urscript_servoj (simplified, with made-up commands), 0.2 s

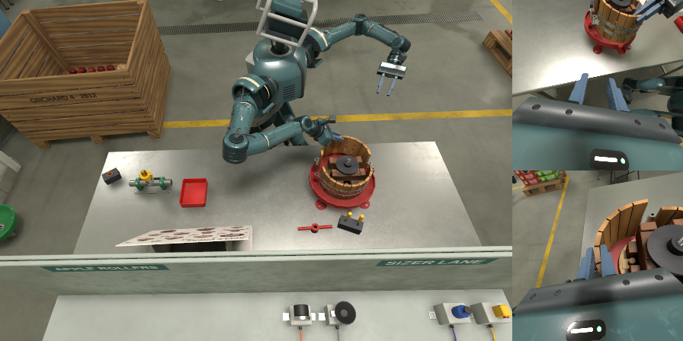R joints 115 59 -119 140 -133 33 57, 406 -75 187, 53 62 -57, 76 -65 1, 12. L joints 77 78 -67 110 128 -64 131, 437 234 234, 21 -76 -62, -96 -26 0, 34. Torso joints 338. Base. Camera 660 -859 1116, -38 40 -84, 77 64 -5
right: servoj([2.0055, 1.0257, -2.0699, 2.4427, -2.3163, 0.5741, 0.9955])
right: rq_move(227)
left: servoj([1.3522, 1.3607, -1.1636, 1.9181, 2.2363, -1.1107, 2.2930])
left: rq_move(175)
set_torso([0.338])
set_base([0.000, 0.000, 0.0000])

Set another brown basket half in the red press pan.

right: servoj([1.9560, 1.0380, -2.0820, 2.4232, -2.3709, 0.5535, 0.9679])
right: rq_move(255)
left: servoj([1.3518, 1.3622, -1.1635, 1.9189, 2.2373, -1.1103, 2.2918])
